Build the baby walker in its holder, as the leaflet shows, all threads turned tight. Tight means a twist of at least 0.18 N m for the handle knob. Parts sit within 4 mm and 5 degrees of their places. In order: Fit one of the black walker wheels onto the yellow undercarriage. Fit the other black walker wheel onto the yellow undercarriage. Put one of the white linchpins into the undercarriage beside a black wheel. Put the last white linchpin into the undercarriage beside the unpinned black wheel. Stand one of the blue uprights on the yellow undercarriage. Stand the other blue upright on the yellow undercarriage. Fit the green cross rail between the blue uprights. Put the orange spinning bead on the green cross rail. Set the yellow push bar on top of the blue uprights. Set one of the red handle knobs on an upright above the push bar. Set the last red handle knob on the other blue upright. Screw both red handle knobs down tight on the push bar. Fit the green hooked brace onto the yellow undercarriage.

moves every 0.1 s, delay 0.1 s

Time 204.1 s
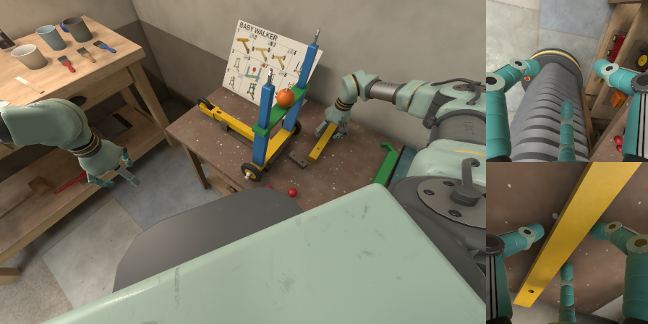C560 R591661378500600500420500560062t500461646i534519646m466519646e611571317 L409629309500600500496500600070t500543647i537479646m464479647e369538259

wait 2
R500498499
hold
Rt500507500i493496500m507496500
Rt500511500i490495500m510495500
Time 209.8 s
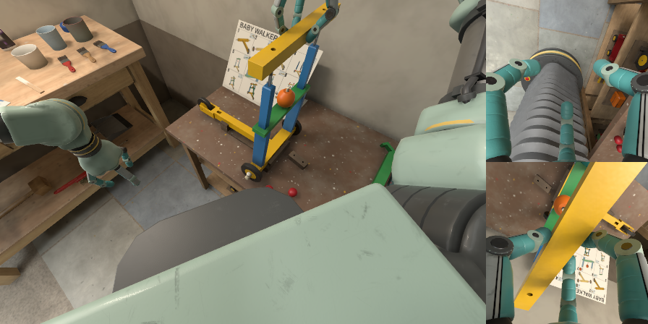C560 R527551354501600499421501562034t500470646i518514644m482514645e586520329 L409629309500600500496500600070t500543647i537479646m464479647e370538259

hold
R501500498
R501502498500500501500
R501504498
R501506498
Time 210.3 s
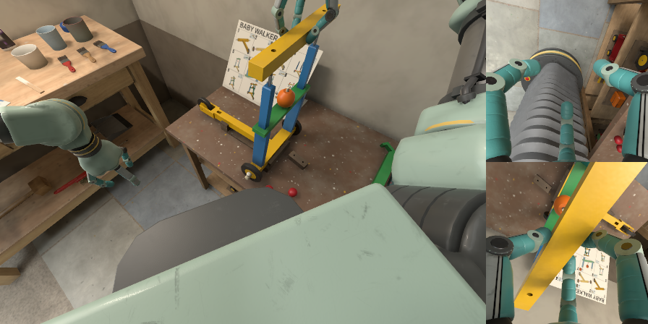C560 R528552354501600500421501562034t500470646i518514644m482514645e587520329 L409629308500600500496500600070t500543647i537479646m464479647e370538259

R501507498
R501508498
R501506498
R500505498
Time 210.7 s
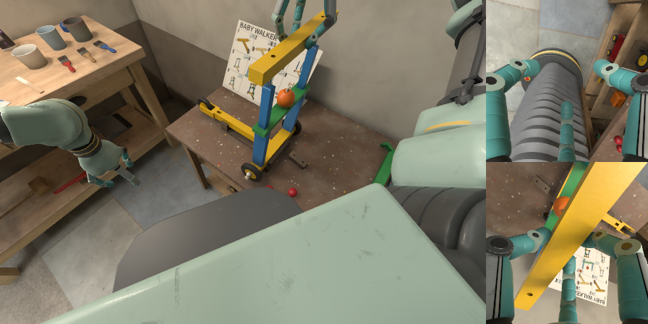C560 R528554354500600499421501562034t500470646i518514644m482514645e587523330 L409629308500600500496500600070t500543647i537479646m464479647e370538259

hold
hold
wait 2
R500500499
R500503499
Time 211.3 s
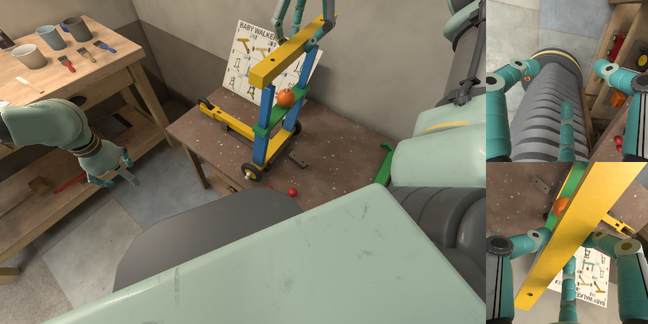C560 R528556354500600499421501562034t500470646i518514644m482514645e588524330 L409629308500600500496500600070t500543647i537479646m464479647e370538259

R500508499
R500513499
R500515498
R501515498
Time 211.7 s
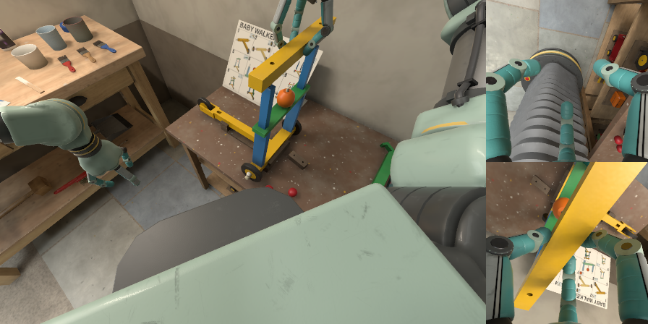C560 R528558354500600499421501562034t500470646i518514644m482514645e588526330 L409629309500600500496500600070t500543647i537479646m464479647e370538259

R501511498
R501507499
hold
hold
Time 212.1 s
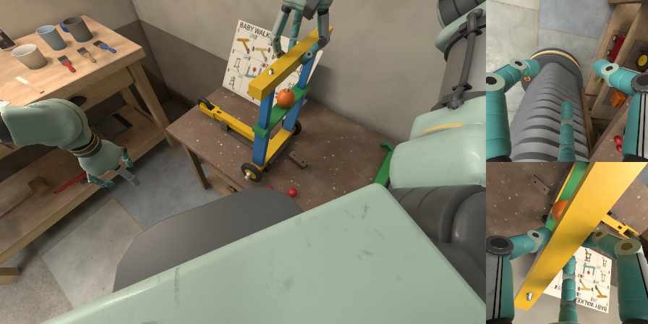C560 R528563354500600499421501562034t500470646i518514644m482514645e589529331 L409629308500600500496500600070t500543647i537479646m464479647e370538259

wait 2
R499499498t500505499i498497499m502497499
Rt500499500i499500500m501500500
Rt500499500i501501500m499501500
Rt500498500i503501500m497501500
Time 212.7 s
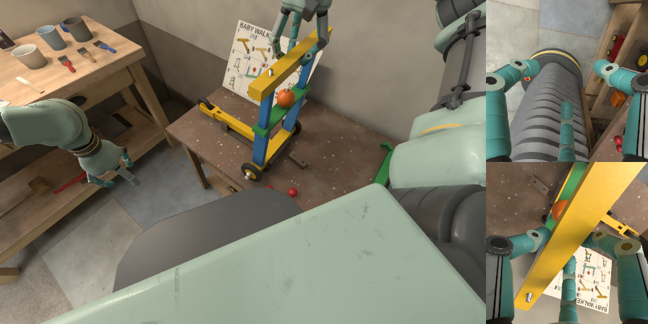C560 R528563354500600499421501562036t500469647i518515645m482515645e589529331 L409629309500600500496500600070t500543647i537479646m464479647e370538259

Rt500497500i504502500m496502500
Rt500494500i509503501m491504501
Ri509503501m491503501
Rt500498500i508502501m492502501
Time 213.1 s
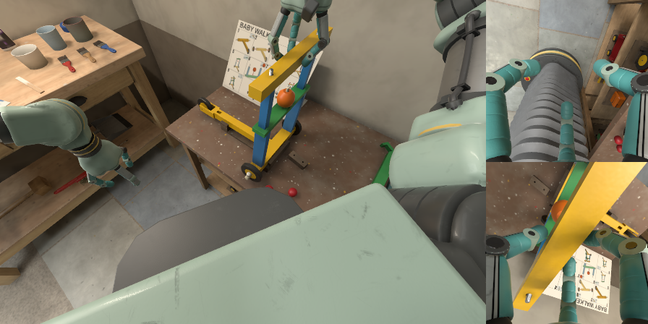C560 R528563354500600499421501562047t500464647i524517645m476517645e589530331 L409629309500600500496500600070t500543647i537479646m464479647e370538259

Ri505501501
Ri503500501m497500501
R501496499i502500501
R501492499
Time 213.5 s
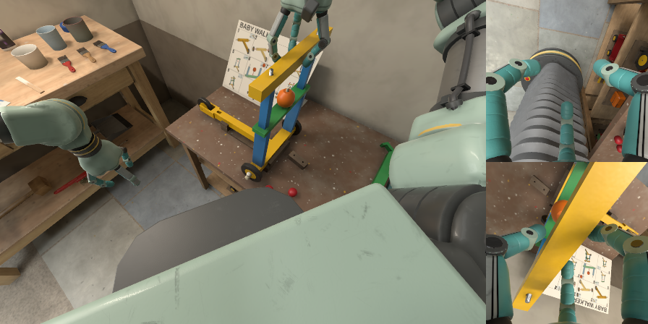C560 R528563354500600499421501562056t500463647i530518646m470518646e589530331 L409629309500600500496500600070t500543647i537479646m464479647e370538259

R501485499
R500477498
R500470498
R499465498
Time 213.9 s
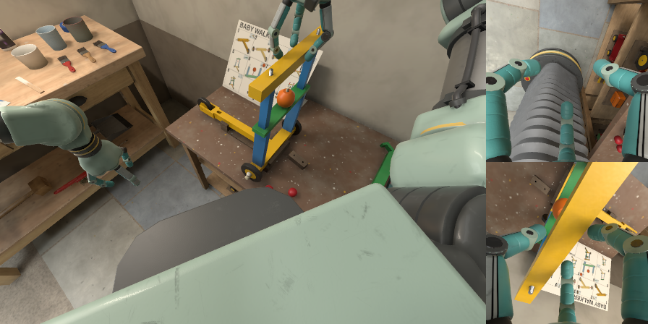C560 R528559354500600499421501562057t500463647i531518647m469518647e589527331 L409629308500600500496500600070t500543647i537479646m464479647e370538259

R499466498
R499471498
R500479498
hold
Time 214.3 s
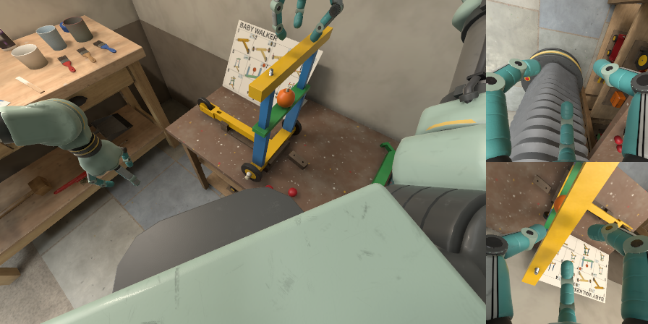C560 R528549354500600499421501562057t500463647i531518647m469518647e587519329 L409629309500600500496500600070t500543647i537479646m464479647e370538259

R501494499
hold
hold
hold
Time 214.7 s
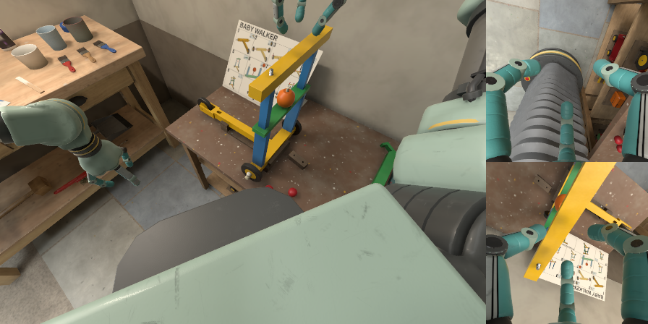C560 R528547354500600499421501562057t500463647i531518647m469518647e586517328 L409629309500600500496500600070t500543647i537479646m464479647e370538259

B499501500
B495508500
B487520500
B478534499
B472542499
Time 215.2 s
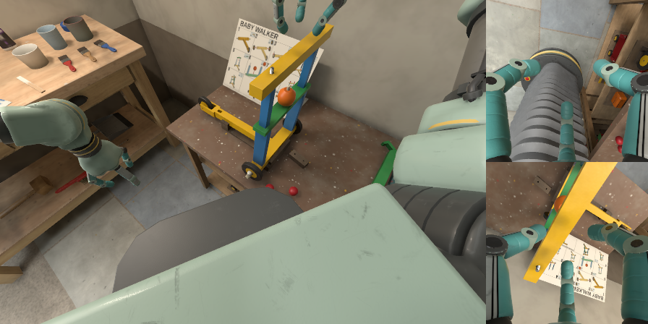C560 R528548354500600499421501562057t500463647i531518647m469518647e585517326 L409629308500600500497500600070t500543647i537479646m464479647e368538257

B471544500
B476537500
B484524500
R506504509499501501500
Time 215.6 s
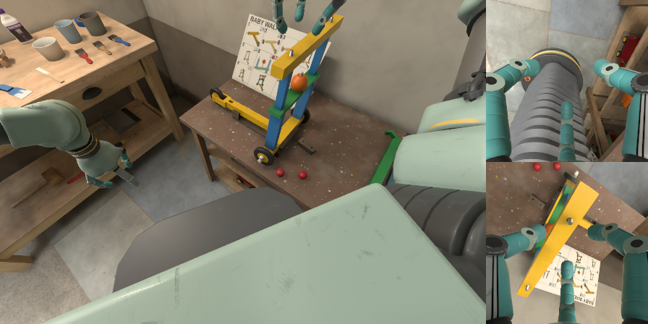C559 R528546354501600500421500562057t500463647i531518647m469518647e588517330 L410629309501600501496499600070t500543647i537479646m464479647e371538261

R509505511
L506499505499500501500
hold
L496498493
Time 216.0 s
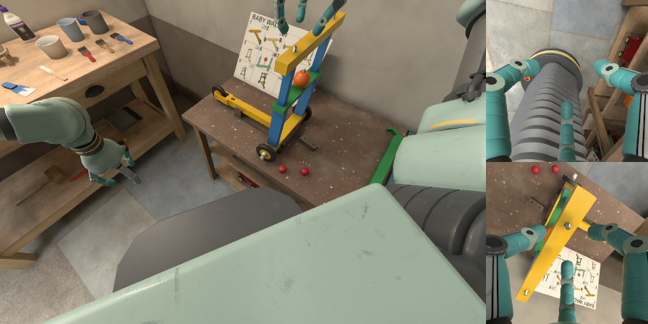C560 R528548355500600499422501562057t500463647i531518647m469518647e586518327 L410629309500600500497500600070t500543647i537479646m464479647e370538259

hold
hold
hold
hold
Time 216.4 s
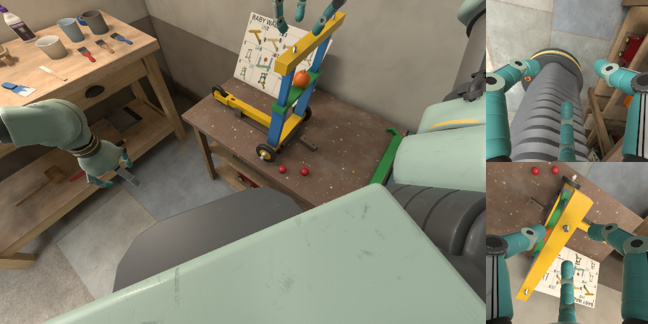C560 R528546354500600500422500562057t500463647i531518647m469518647e587517329 L409629309500600500496500600070t500543647i537479646m464479647e370538260

hold
hold
hold
hold
